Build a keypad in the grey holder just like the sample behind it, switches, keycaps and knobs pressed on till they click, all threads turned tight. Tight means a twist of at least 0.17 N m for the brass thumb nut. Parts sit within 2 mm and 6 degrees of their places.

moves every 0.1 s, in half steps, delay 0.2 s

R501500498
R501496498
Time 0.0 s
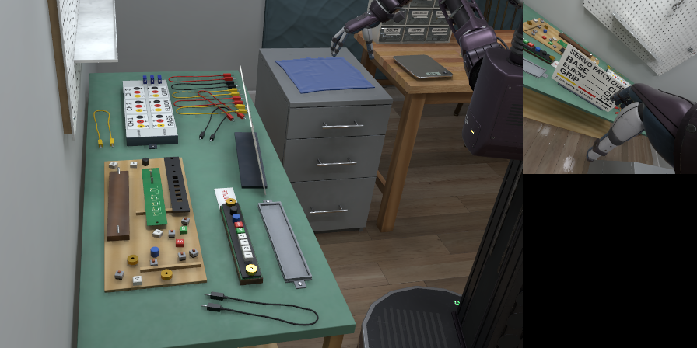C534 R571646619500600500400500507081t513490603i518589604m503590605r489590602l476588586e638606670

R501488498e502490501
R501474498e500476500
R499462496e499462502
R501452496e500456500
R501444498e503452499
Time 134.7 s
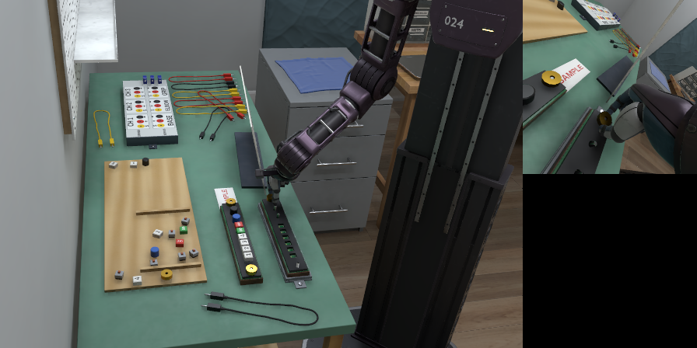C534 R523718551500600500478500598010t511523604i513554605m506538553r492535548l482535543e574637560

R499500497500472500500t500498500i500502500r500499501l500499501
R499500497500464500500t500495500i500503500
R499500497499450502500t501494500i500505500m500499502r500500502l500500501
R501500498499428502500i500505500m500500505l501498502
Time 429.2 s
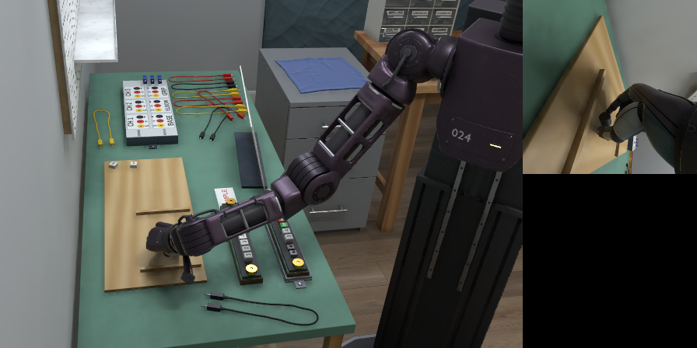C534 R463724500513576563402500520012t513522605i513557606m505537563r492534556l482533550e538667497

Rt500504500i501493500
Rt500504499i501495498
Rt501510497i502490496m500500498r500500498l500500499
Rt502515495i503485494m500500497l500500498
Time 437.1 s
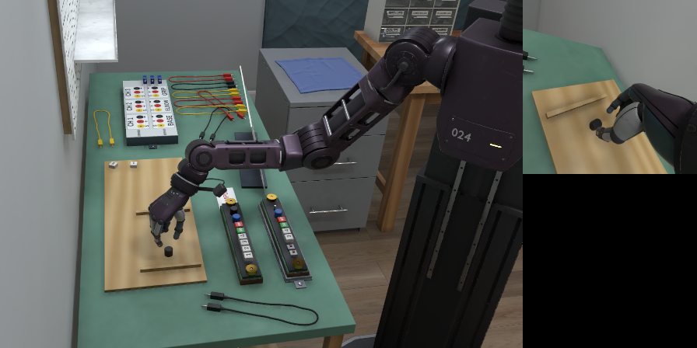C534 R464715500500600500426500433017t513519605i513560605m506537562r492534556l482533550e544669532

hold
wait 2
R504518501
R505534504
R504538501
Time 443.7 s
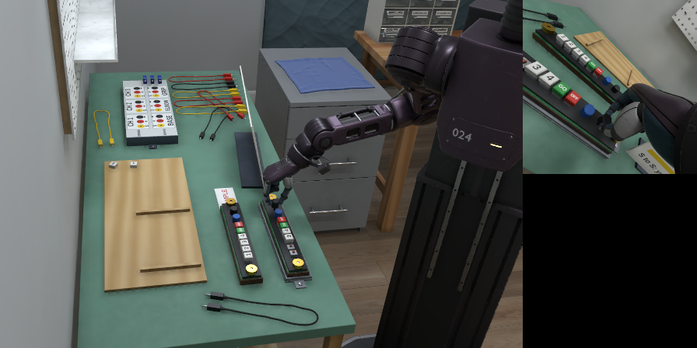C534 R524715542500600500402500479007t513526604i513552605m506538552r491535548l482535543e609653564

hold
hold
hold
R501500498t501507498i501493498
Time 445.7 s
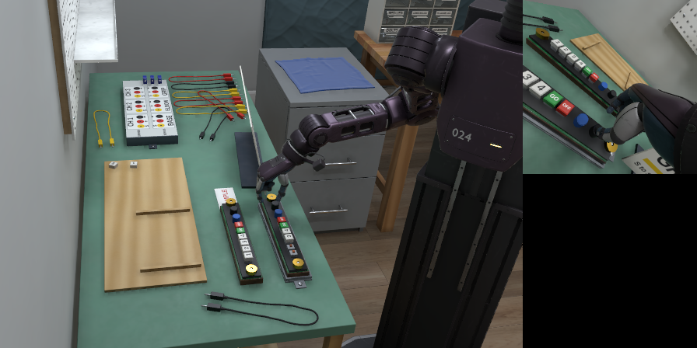C534 R520712540500600500402500479018t512518604i513560605m505537562r491534555l482533550e605654565

R499514497
R499524497
R501526498
R503528499
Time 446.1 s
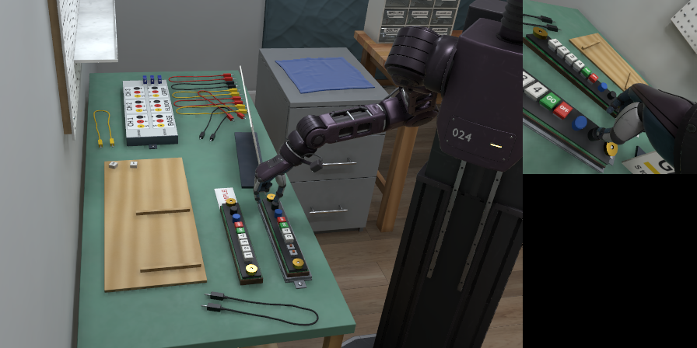C534 R519713540500600500402500479018t512518604i513560605m505537562r491534555l482533550e604655564

Rt501501501
Rt501501501
hold
R500526500499500502500
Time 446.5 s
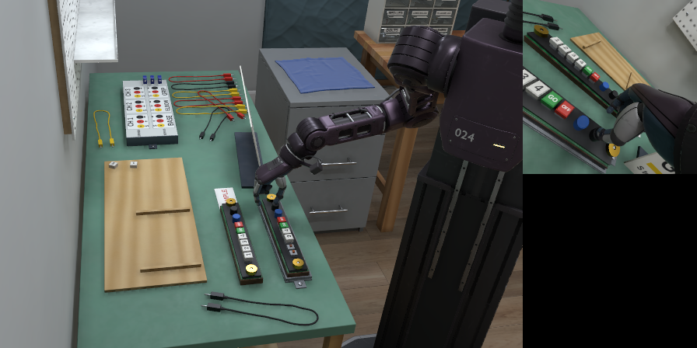C534 R519714540501600500402501478018t512518604i513560605m505537562r491534555l482533550e603656564

Rt502502502
hold
R502524501
R500514500
R498500499
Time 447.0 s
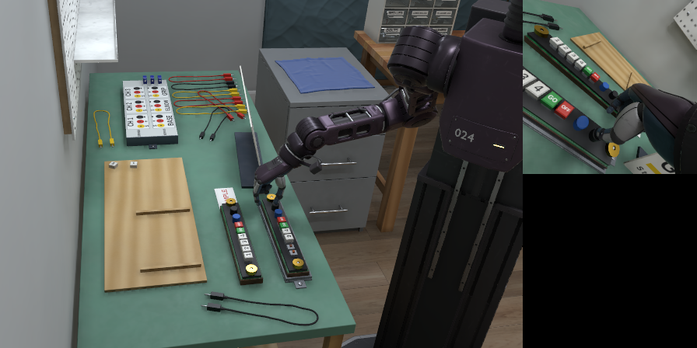C534 R519714540501600501402501478018t512518605i513560605m505537562r491534555l482533550e603656564

R488480492
R473462479499502504500t502502500
R446456455499504502500t500500499
R417462432499508502500t499499499
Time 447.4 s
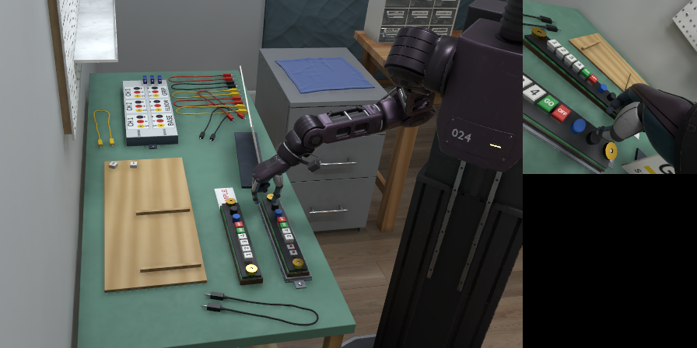C534 R517711539501600500402501478017t513519606i513560605m505537562r491534555l482533550e603655565

R399470422502510501500e385546472
R394474419502510501500e372536468
R395476421502512501500e373530456
R397474422500512500500
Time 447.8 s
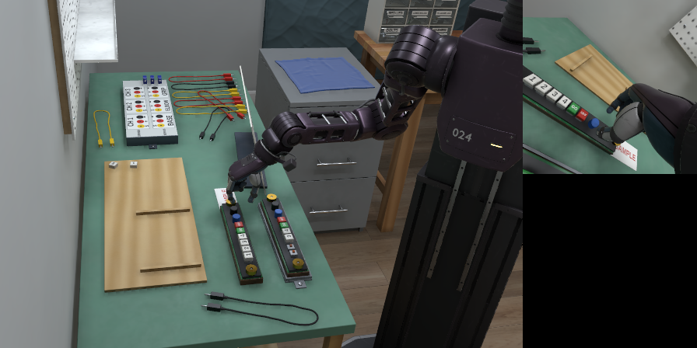C534 R500704526500600500401500484017t513519605i513560605m505537562r491534555l482533550e587663560

R398474420500512500500
R399476422499510502500
R411478432499508502500
R426480444
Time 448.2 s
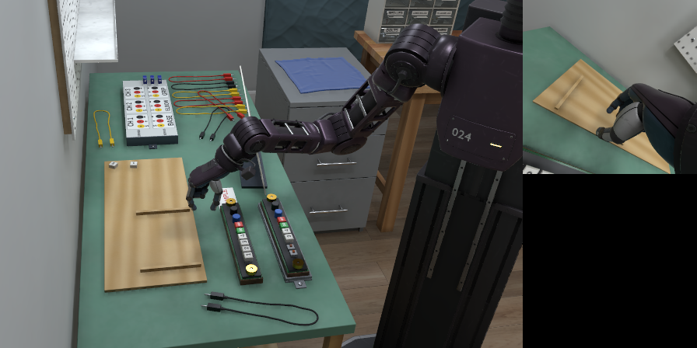C534 R480700510501600500400501492017t513519605i513560605m505537562r491534555l482533550e561668549

R451486458500502500500
R469492473
R485496487
R496498494
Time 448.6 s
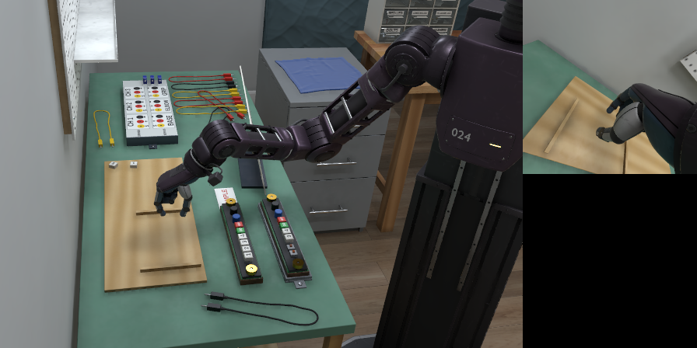C534 R466696499501600500400501495017t513519605i513560605m505537562r491534555l482533550e545667537

R501498498
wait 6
R504500499
hold
hold
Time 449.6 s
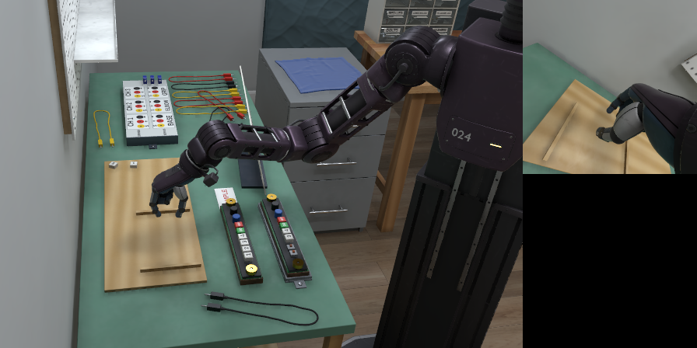C534 R464696498501600500400501495017t513519605i513560605m505537562r491534555l482533550e543667535

hold
Re492488518
Re475462549
R500498500e462438570
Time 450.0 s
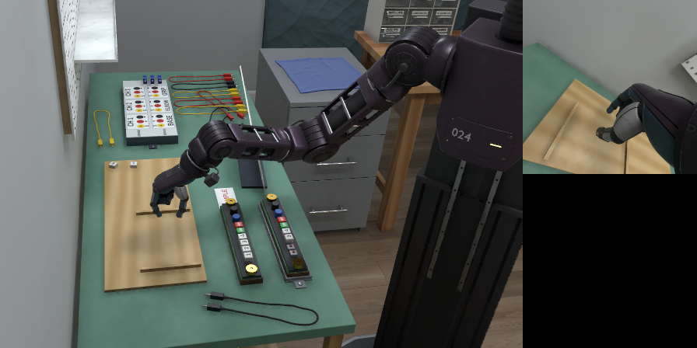C534 R465696498501600500400501495017t513519605i513560605m505537562r491534555l482533550e543667536

Re456424568
R503498499500500500500e453418558
Re451412547
Re450408536
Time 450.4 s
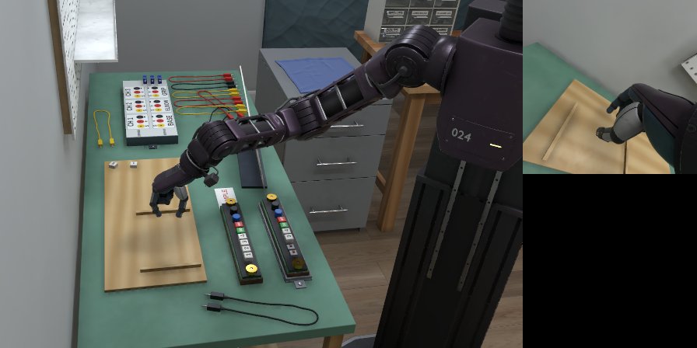C534 R464696498500600500400500495017t513519605i513560605m505537562r491534555l482533550e537657547

R501498498e448404523
Re448402510
Re450402498
Re452404486
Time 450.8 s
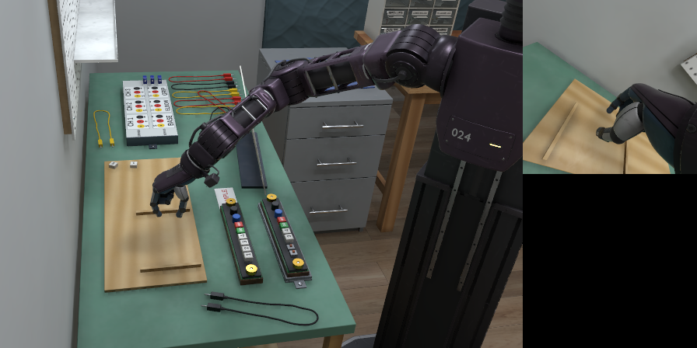C534 R465696498500600500400500495017t513519605i513560605m505537562r491534555l482533550e526638554

R501500496e456412475
Re463428471
Re475448475
R502498501
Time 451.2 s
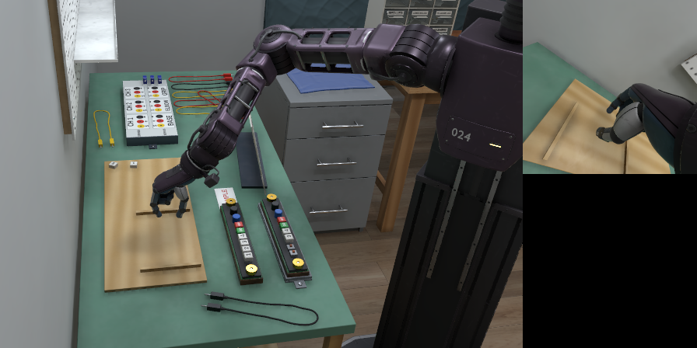C534 R465696498500600500400500495017t513519605i513560605m505537562r491534555l482533550e517619552

hold
hold
hold
hold
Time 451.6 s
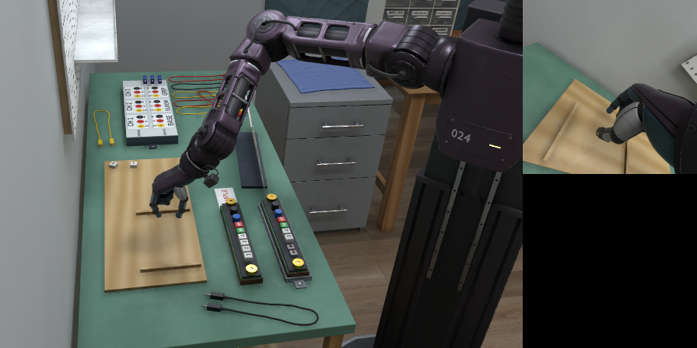C534 R465696498500600500400500496017t513519605i513560605m505537562r491534555l482533550e513612548

B499499500
B495495500
R502498501 B489489500
B481481500
B473473500
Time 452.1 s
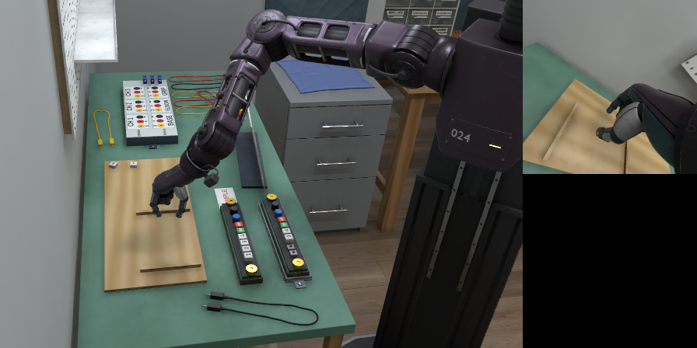C534 R464696499500600500400500495017t513519605i513560605m505537562r491534555l482533550e513612549

B466466500
B460461500
B455456500
B453454500
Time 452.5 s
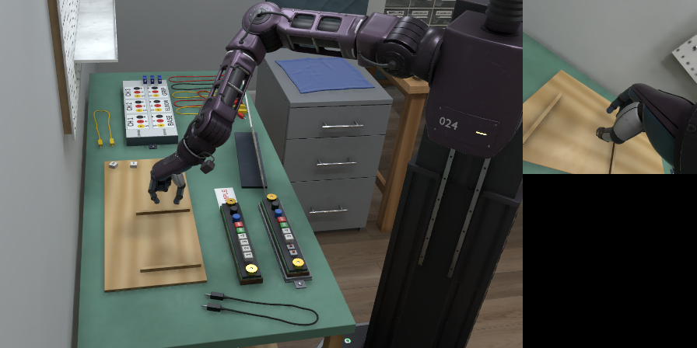C534 R461696513500600500400500495017t513519605i513560605m505537562r491534555l482533550e510612563

B452452500
B451451500
B452452500
B453454500
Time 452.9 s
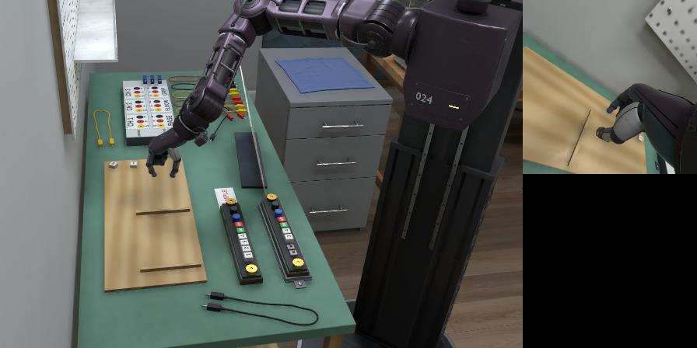C534 R456696540500600500400500495017t513519605i513560605m505537562r491534555l482533550e504612590

B457458500
B463464500
B468469500
B475475500
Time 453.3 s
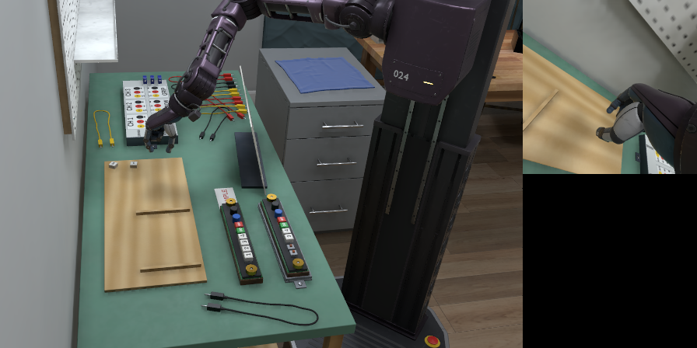C534 R450696567500600500400500495017t513519605i513560605m505537562r491534555l482533550e498612617

B483482500
B490490500
hold
hold
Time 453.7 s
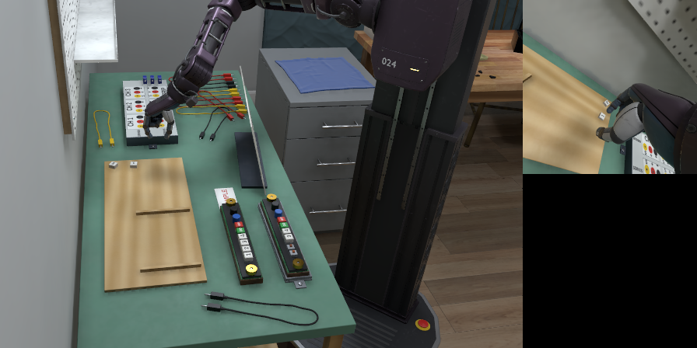C534 R447696582500600500400500495017t513519605i513560605m505537562r491534555l482533550e495612632

hold
hold
hold
hold
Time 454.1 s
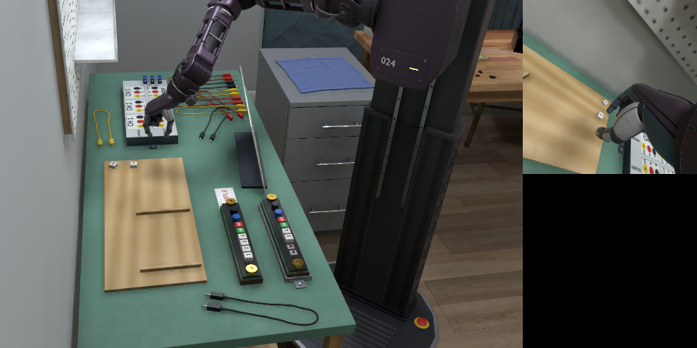C534 R447696583500600500400500495017t513519605i513560605m505537562r491534555l482533550e495612633

hold
hold
R482506503500502500500
R460514508500506500500
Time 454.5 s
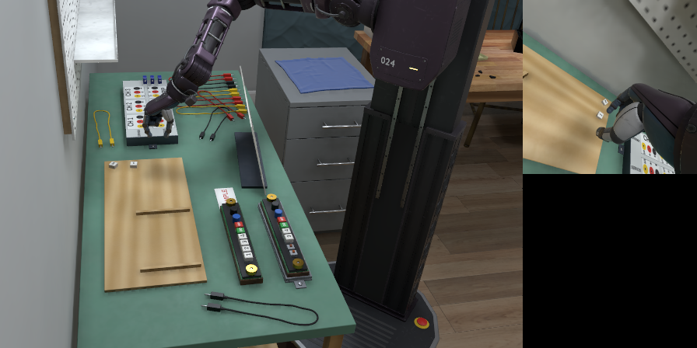C534 R446696583500600500400500495017t513519605i513560605m505537562r491534555l482533550e495612633

R433524512499518502500
R420530513499530502500
R412536511499538502500
R414536512502542501500
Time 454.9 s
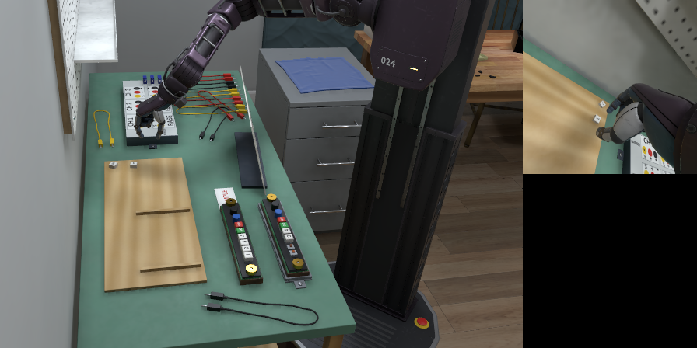C534 R438698585500600500400500501017t513519605i513560605m505537562r491534555l482533550e497622633

R425532509502534501500
R438528509501522503500
R458522507501512503500
R478516503
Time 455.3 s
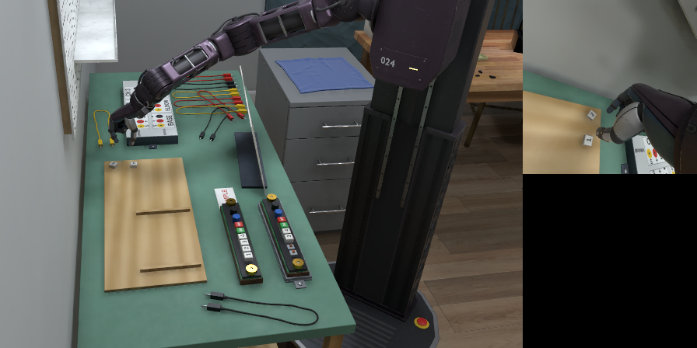C534 R421706587501600500404501527017t513519605i513560605m505537562r491534555l482533550e497640618

R491508501
hold
hold
R502498501
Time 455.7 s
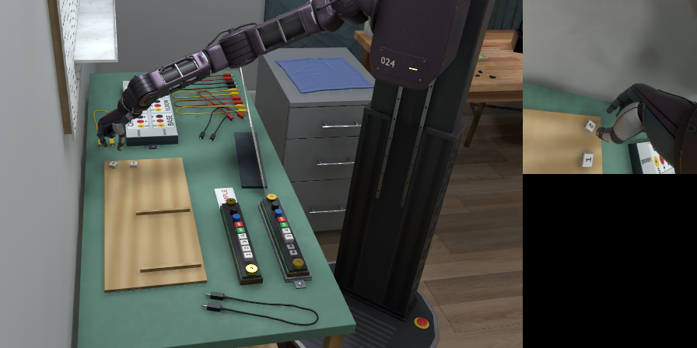C534 R415710587501600500405501531017t513519605i513560605m505537562r491534555l482533550e496643606

hold
hold
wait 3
R504496501
hold
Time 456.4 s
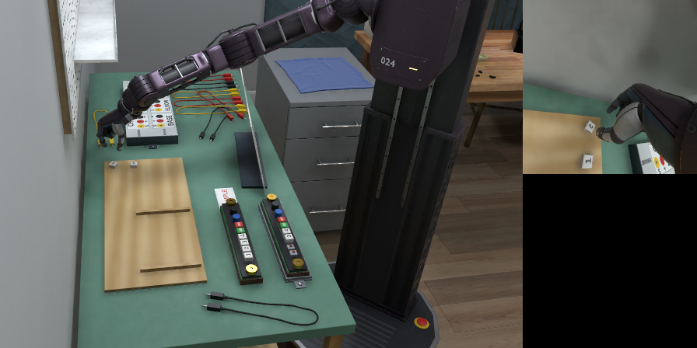C534 R415710587500600500405500532017t513519605i513560605m505537562r491534555l482533550e496643606

hold
hold
R503504499
R503516499e500516500
R503528499e499530502
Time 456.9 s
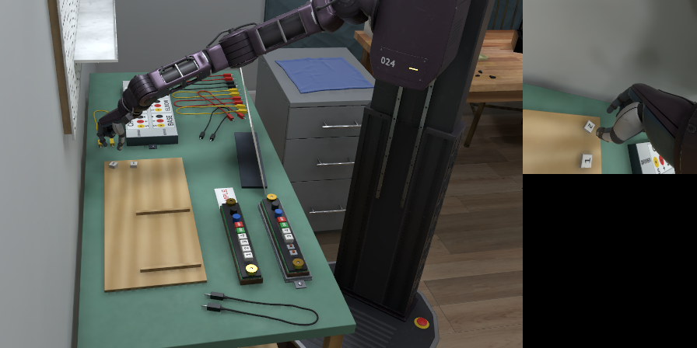C534 R415710588500600500405500532017t513519605i513560605m505537562r491534555l482533550e496643607

R502532501e499536504
R503522499e500524500
Re501510498
hold
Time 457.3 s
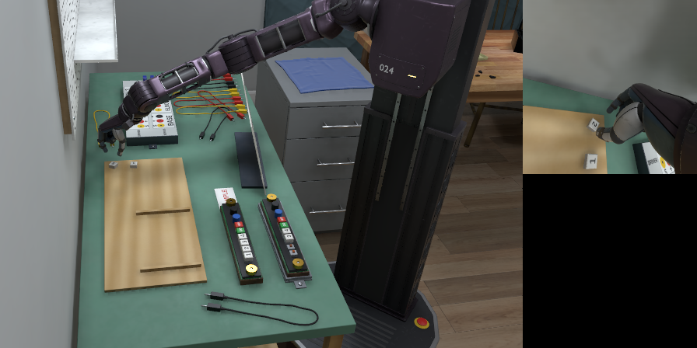C534 R415715588500600500405500532017t513519605i513560605m505537562r491534555l482533550e496648607

hold
hold
hold
R502508501
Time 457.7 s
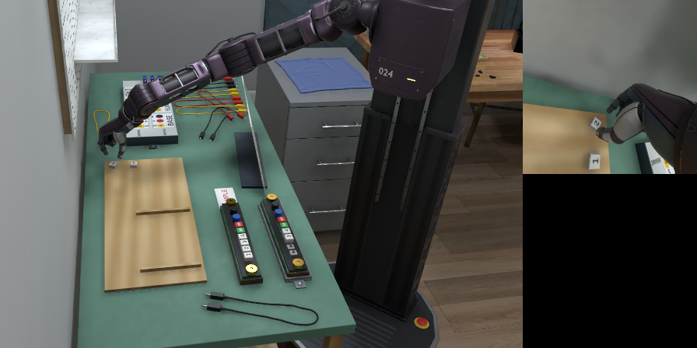C534 R415716588500600500405500532017t513519605i513560605m505537562r491534555l482533550e496649607

R503520499
R505528497
R504530499
R503524499
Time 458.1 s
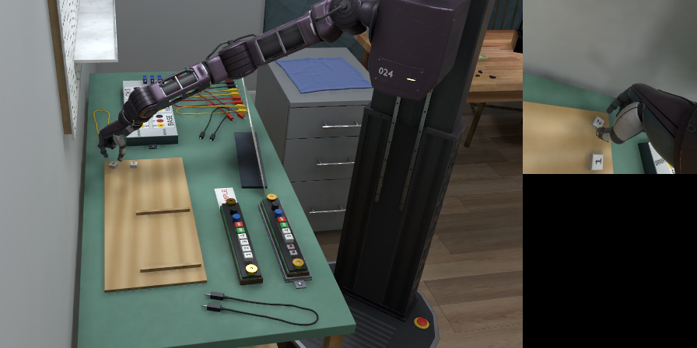C534 R415719588500600500405500532017t513519605i513560605m505537562r491534555l482533550e496650605

R503514499
R504506501
R504500501499502502500
hold
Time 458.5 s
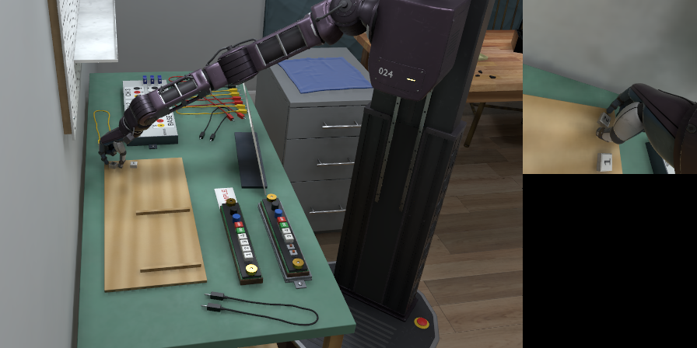C534 R415723587500600500405500531017t513519605i513560605m505537562r491534555l482533550e496651599

hold
hold
Rt500506500i500495500
hold
Ri500495500
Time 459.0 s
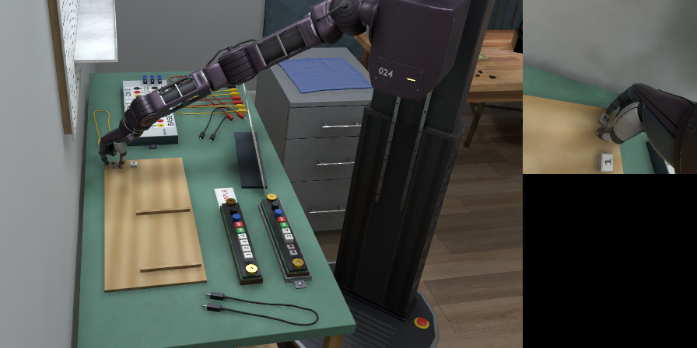C534 R415724587500600500405500532017t513519605i513560605m505537562r491534555l482533550e496651599

Rt500505500i500495500
Rt500505500i500495500
Ri500495500
Rt500505498i500494498
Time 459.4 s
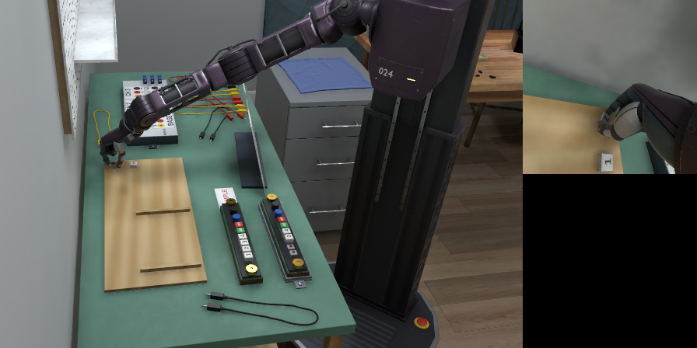C534 R415724587500600500405500532008t513525605i513554606m505537562r491534555l482533550e496651599

Rt502517493i503482493m500500498r500500498l500501499
Rt503528487i505473486m500500497l501500498
Rt504531485i506471485r500500497
R503486499500498500500m500500497l501500498
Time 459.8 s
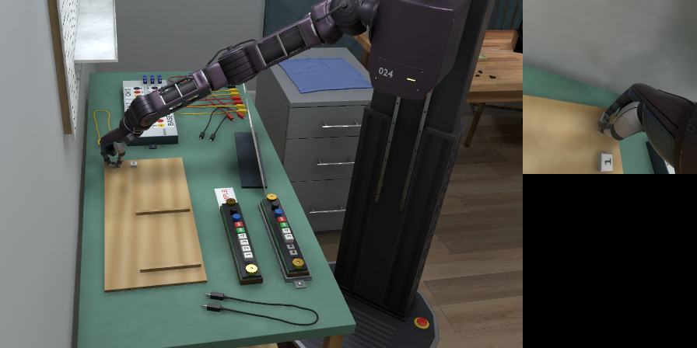C534 R415724588500600500405500532005t513527604i513552605m505537561r491534555l482533549e496651599

R503462499500494500500m500500497r500500498l501500498
R511436491500484500500r500500498
R528420471500468500500m500500497r500500498l500500498
R549430447500452500500
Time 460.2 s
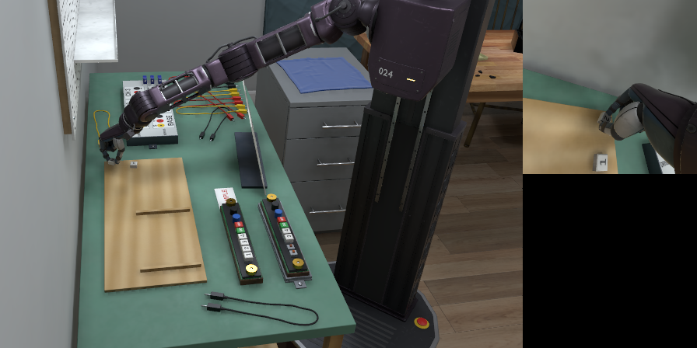C534 R415719587500600500404500530004t513528604i513552605m505537558r492534552l483533547e496651603

R566460427500444500500i506471485m500500498r500500498l500500498
R572486416501438498500m500500498r500500498
R573498414499434497500
R572500416499430497500
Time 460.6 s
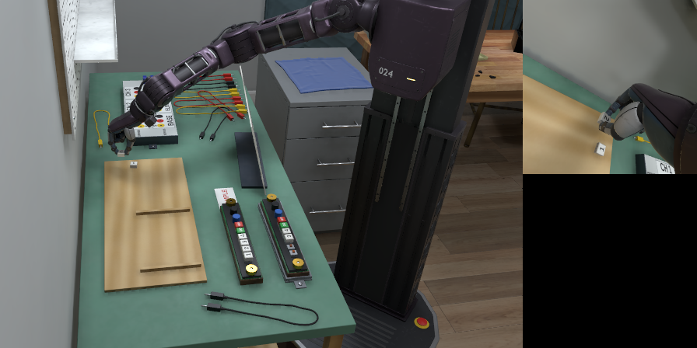C534 R425708576499600500400499497004t513528604i513552605m505537555r492534550l482533545e497645620

R571500420498430499500m500501498r500501499l500501499
R571500420500430500500
R569498418500430500500
R570498416498430499500
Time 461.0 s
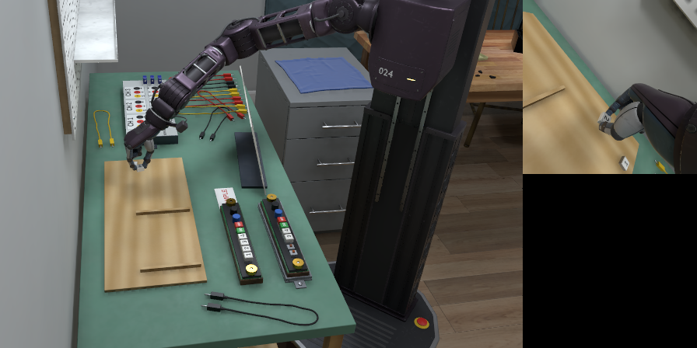C534 R439708560500600500413500451004t513528604i513552605m505537553r492534549l482533544e497642623

R572498416498432499500r500501499l500501499
R573504414498434499500
R576510411500438500500
R563528424500448500500
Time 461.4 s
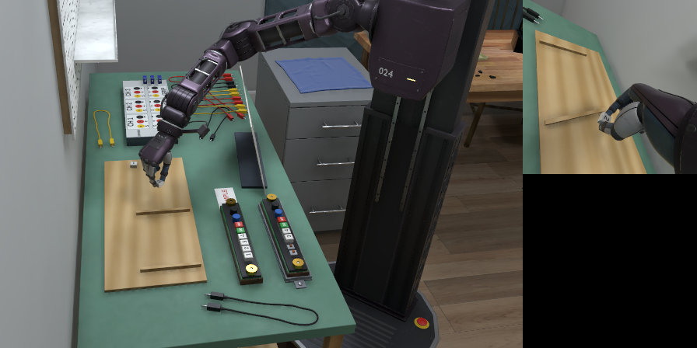C534 R454708544500600500446500416005t513528604i513552605m505538552r492535548l482534543e496643620

R542550451500462500500
R521558475498476499500
R509548490
R504528499
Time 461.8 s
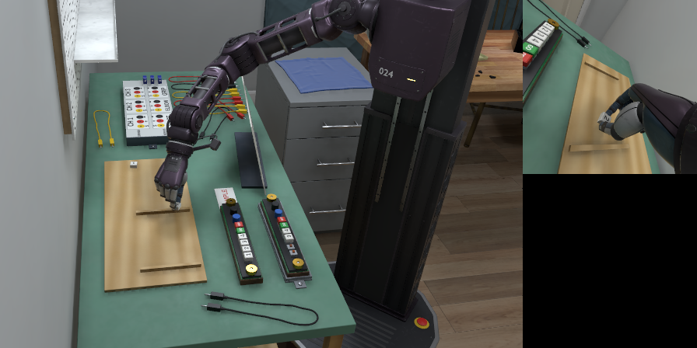C534 R465716531500600500476500403005t513528604i513552605m505538552r492535547l482535543e497649611

R504512501500500500500
hold
hold
hold
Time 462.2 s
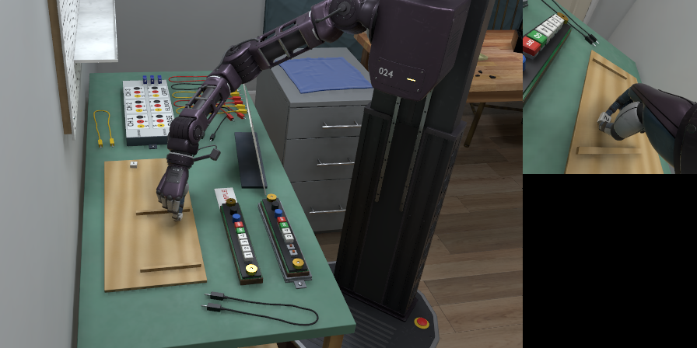C534 R465721530500600500479500402005t513528604i513552605m505538552r492535547l482535543e499653608

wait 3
R500502500
R500506500
R503510499
R503510499
R503510499
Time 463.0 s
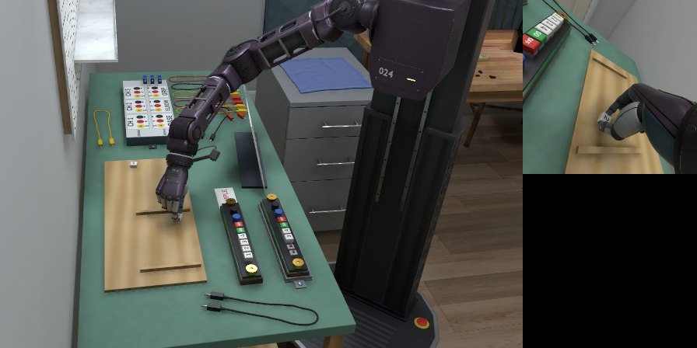C534 R465722530500600500479500402005t513528604i513552605m505538552r492535547l482535543e499653607

R503506499
R503504499
hold
R502500501
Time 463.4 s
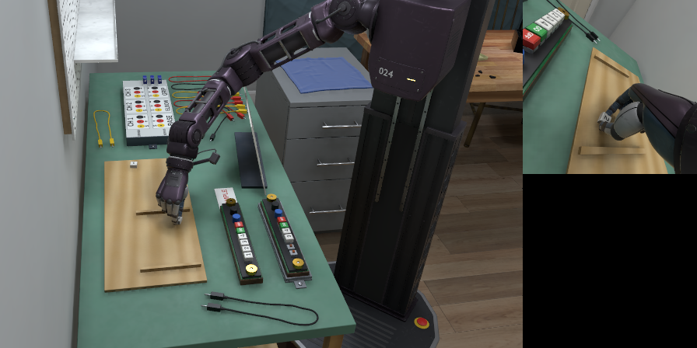C534 R465724530500600500479500402005t513528604i513552605m505538552r492535547l482535543e499655606

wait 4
R502500501
hold
hold
Rt502516494i503484494
Rt500499500i500499500
Rt500498500i500502500
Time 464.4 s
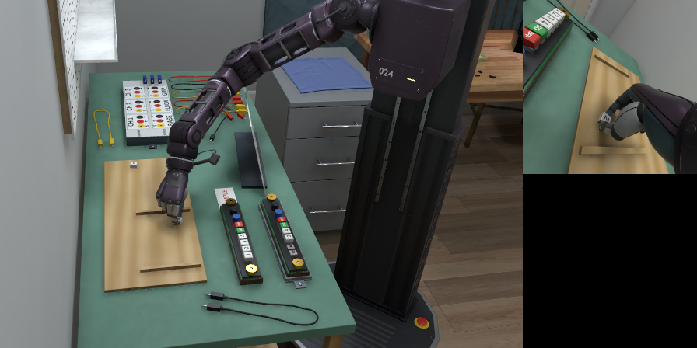C534 R465724530500600499479499402005t513528604i513552605m505538552r492535547l482535543e499655606

Rt500496500i499504500
Rt500493500i500508500m500500502r500500501l500500501
Rt500492500i500509500m500497504l500498504
Rt500492500i500509500m500499505r500499505l500499503
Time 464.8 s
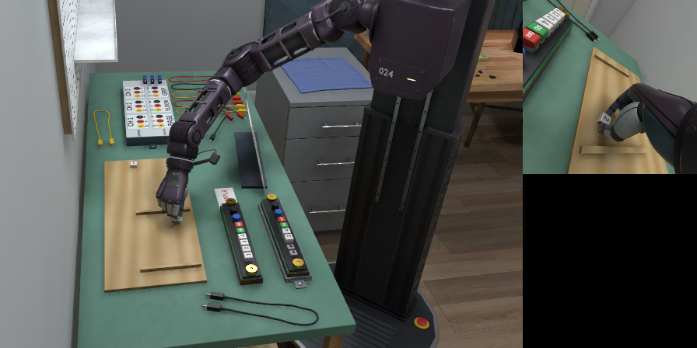C534 R465724530500600500479500402009t513525604i513554605m505538552r492535547l482535543e499655606

Rt500494500i500507500m500500505r500499504l501498503
Rm500500505l501500504
Rt500505500i500497500m500500505r500500504
R502488501t501517497i501484497m500500502r500500502l500500502
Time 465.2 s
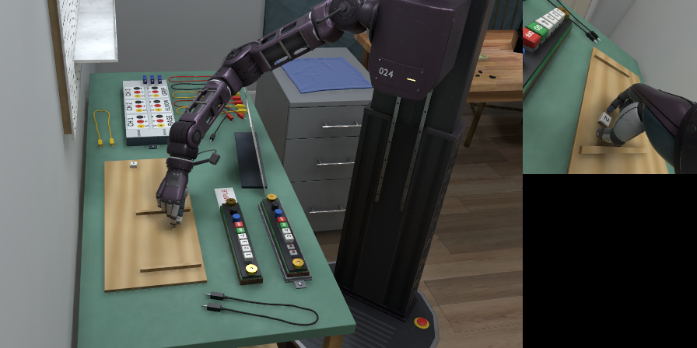C534 R465724530500600500479500402020t513517604i513563605m505536557r492534551l482533546e499655606

R502464501500504500500t502529491i503473492m500500498r500500499l500500498
R494438511500514500500t503530489i504472489l500500498
R484418530500528500500t500488503i499510503m500500502r500500502l500500501
R468430557500542500500t499482505m500500502r500499502l500500501e484442560
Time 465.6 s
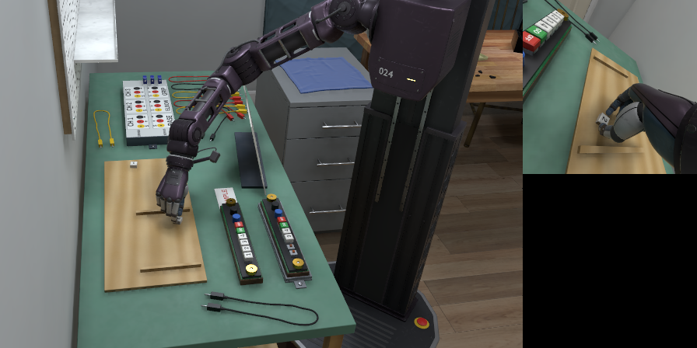C534 R465721530500600500478500403000t513530602i514550602m505536560r492534554l482533549e499653608

R455460580500550500500r500500502l500500501
R449488591500556500500m500500501r500500501l500500501
R446498594500560500500
R446498592500562500500
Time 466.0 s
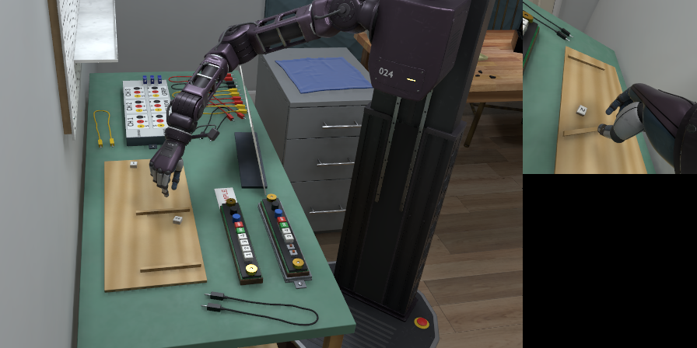C534 R459708541500600500453500412013t513522604i513558605m505536561r492534554l482533549e496643619

R446498592500562500500t500499500
R446500594500562500500
R446500594500562500500
R443500597502560501500
